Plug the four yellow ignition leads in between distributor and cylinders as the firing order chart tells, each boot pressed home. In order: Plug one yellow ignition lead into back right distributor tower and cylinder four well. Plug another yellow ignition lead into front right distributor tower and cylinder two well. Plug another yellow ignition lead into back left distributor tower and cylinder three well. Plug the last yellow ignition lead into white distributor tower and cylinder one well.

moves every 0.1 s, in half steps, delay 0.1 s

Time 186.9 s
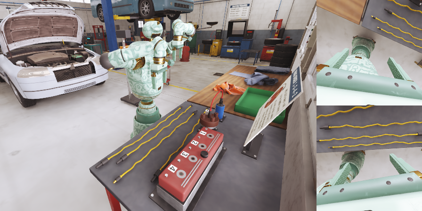C527 R501576460500600500451500413110e431539461 L536555543500600501451501413110e567508607

hold
B501498500
B502492498
B504484496
R497502497 L497500497 B507476495
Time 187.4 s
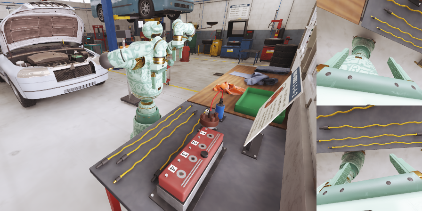C527 R501576459500600500451500413110e430539459 L536555541500600501451500413110e567508605

B509469493
B511462491
B512455490
B514449489
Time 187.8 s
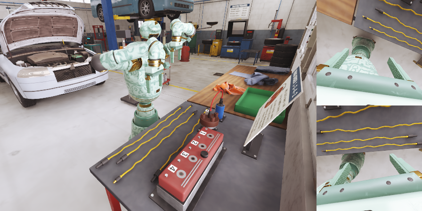C527 R494576444500600500449500414110e425539448 L531555525500600501449500414110e564508591

B515444488
B516441487
R500498500 B517438486
B518435485
